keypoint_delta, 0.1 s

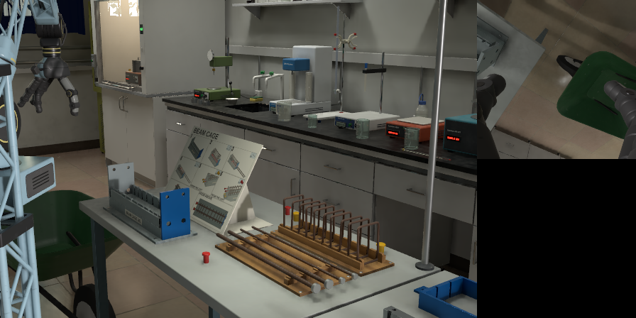R -630 288 2025, 0 100 0, -92 0 40, 127, tips 0 -77 176, 30 125 157, 0 73 178, -30 125 157. Base. Camera 621, 0 23 97, 100 0 0

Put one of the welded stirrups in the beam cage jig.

R561501479478500487523500514t500506500i500500500m500490500r500500500 B500500500
